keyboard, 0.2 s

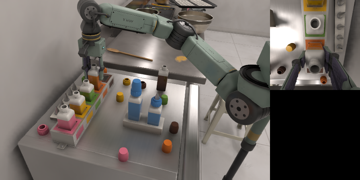R -141 428 688, 0 100 0, -97 0 26, 41. Base. Camera 538, 3 58 81, 100 -5 0

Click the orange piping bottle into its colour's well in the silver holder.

> d1 f13 w1 x11
